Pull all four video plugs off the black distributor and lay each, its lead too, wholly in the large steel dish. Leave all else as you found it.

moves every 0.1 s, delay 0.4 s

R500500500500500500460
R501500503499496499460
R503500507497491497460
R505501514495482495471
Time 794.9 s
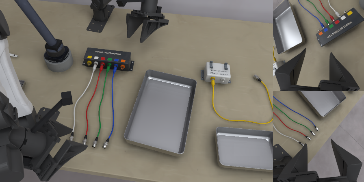C554 R463645321546587519563483425075 L497646416489582444441540570075

R507501521492474492500
R507501526491469491500
R506499527490466490500
R504498528489465489500
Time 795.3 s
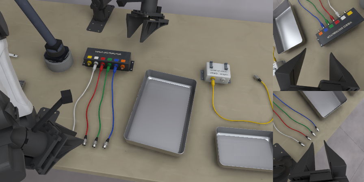C554 R463645322546586520568480429023 L497646416489582444441540570075

R503498528488464488500
R502498528488464488500
R501498527488464488500
R500496527489465488500
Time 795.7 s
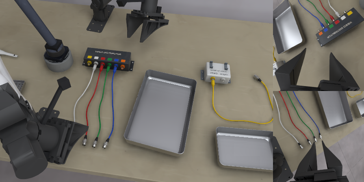C554 R465645331546584529587464466022 L497646416489582444441540570075

R501495526489465487500
R501495526489465487500
R500495525488464487500
R499494525488465486500
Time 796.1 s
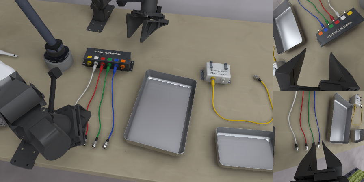C554 R465645339544583535587452505022 L497646416489582444441540570075

R499494525488465486500
R500494525489465486500
R500495525489465486500
R500496525490465485500
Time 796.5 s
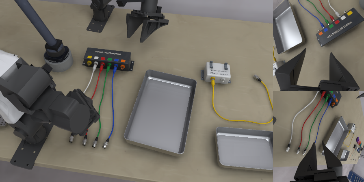C554 R465644348538582542569444546022 L497646416489582444441540570075

R500497525490465485500
R499497525490465485500
R498497525490465485500
R498498527491465485500
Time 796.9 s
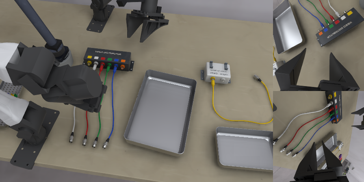C554 R464642358532582548528444578022 L497646416489582444441540570075

R498499527491465485500
R498500528491465485500
R498501528491464485500
R498504529491464485500
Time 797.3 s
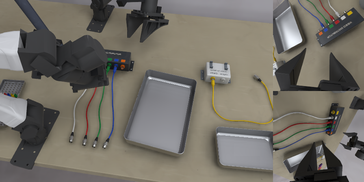C554 R463641365526582550489451586022 L497646416489582444441540570075

R498507530491464485500
R496510531491464485500
R496512531491464485500
R496515530491464486500
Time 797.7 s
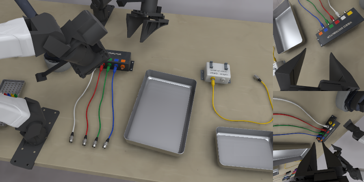C554 R462642374519584551447465577022 L497646416489582444441540570075

R496517529491466487500
R496517524492471490500
R497515519493478492500
R498510512496486495500
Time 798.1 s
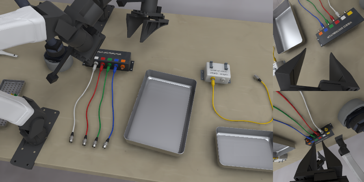C554 R460645384512587548415484550022 L497646416489582444441540570075

R499505507498492497500
hold
hold
R502501503
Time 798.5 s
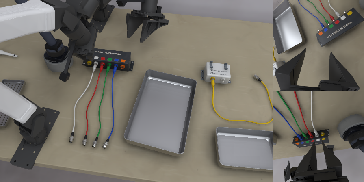C554 R459651392507590542402498521022 L497646416489582444441540570075

R505508504499500500500
R507516505498501501500
R508523504497501503500
R508527502496502503500
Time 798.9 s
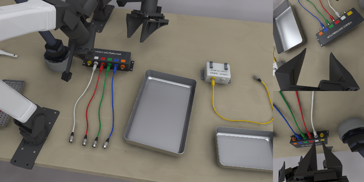C554 R459652392506591542401499517022 L497646416489582444441540570075

R507527502497502503500
R504525504
R503522505
R501518505
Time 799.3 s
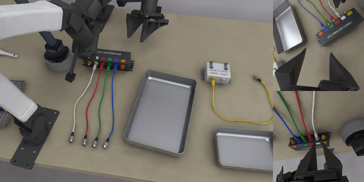C554 R461657394505592539402498518022 L497646416489582444441540570075

R501512503
hold
hold
hold
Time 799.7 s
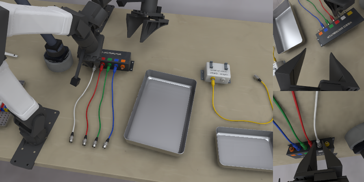C554 R462665395504593537402497519022 L497646416489582444441540570075

R499503500499500501478
hold
R500502500
hold
R500503499
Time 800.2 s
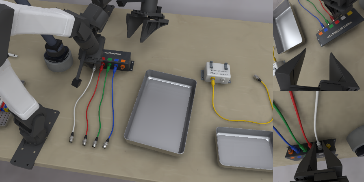C554 R463667396504593538402497519022 L497646416489582444441540570075

R499504495498501501500
R488509472487502505500
R470515433469503512500
R450513393451504520500
R431505354433504528500
R432498359438504527500
R452496408465503519500
R497474496511499500500
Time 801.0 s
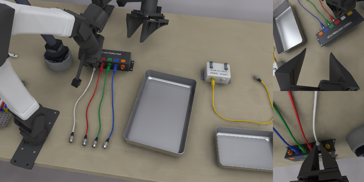C554 R463667395504593536402497519010 L497646416489582444441540570075

R531454539540497484500
R533448534540497482500
R522462517525498487500
hold
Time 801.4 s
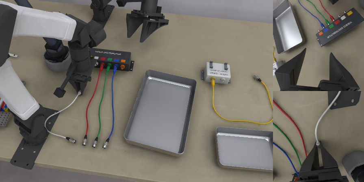C554 R450668367487599495404489526010 L497646416489582444441540570075

R504494501
hold
R504495499500502499500
R505493497500505498500
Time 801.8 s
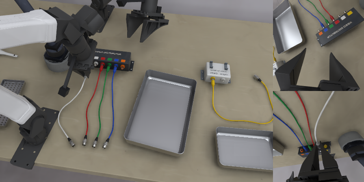C554 R459655378502594535402495520010 L497646417489582444441540570075

R505490490500510498500
R506485480500516498500
R508478468500520497500
R510472457501522495500
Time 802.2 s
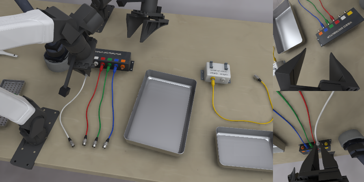C554 R459653378504593536402496521010 L497646417489582444441540570075

R511467450500522494500
R511463445500522493500
R510460445498521492500
R509459447497521491500
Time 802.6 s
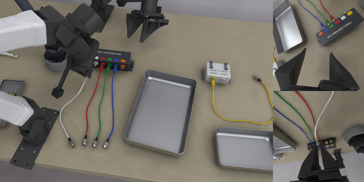C554 R462648370513593535407499538010 L497646416489582444441540570075

R508457450495521491500
R508457453494520491500
R508457457492520491500
R507457461492520491500
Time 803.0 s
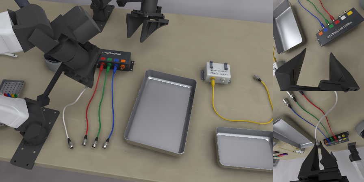C554 R466636352530591529420507560010 L497646416489582444441540570075

R508456469493519489500
R509453478496517487500
R512452488499512485500
R515453496501507485500
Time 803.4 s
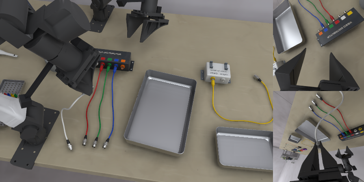C554 R469622337545588513439519577010 L497646416489582444441540570075

R519457502504502487500
R525461506506498489500
R532466511507495491500
R540471515507492494500
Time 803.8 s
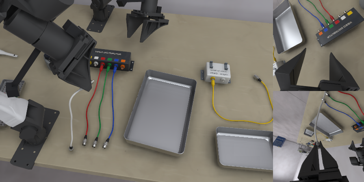C554 R473606330559580501458530585010 L497646416489582444441540570075

R548477518505491496500
R556484519503491497500
R559490520501491498500
R559495521500491500500
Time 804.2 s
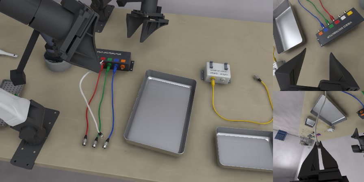C554 R481594333568572508459529586010 L497646416489582444441540570075

R556501521498492501500
R553508519497493502500
R547516517496493504500
R541521514497494503500
